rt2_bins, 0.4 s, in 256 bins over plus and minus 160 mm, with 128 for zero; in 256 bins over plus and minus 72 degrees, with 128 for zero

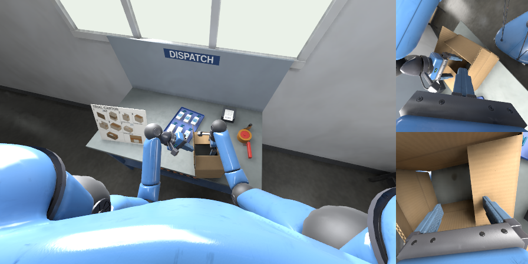R 480 -39 210, 0 7 -100, 99 14 1, 94. L 394 77 335, 7 -68 -73, -38 66 -65, 0. Base. Camera 99 8 975, 53 6 -84, 11 -99 0

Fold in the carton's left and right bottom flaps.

0 128 128 128 128 128 128 1 116 104 129 155 97 82 254 128 128 128
